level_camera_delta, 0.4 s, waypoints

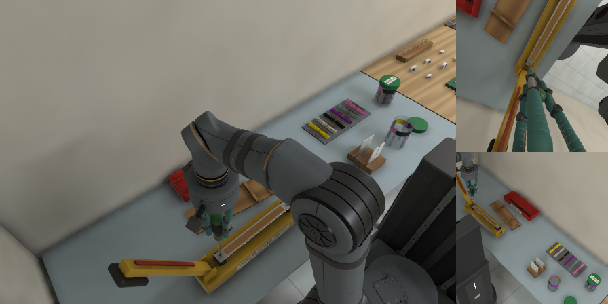R -48 696 381, -1 100 0, 93 1 36, 31. Base. Camera 924, -3 75 66, 100 4 0

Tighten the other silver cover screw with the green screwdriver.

R502502498501607499489 B500500500
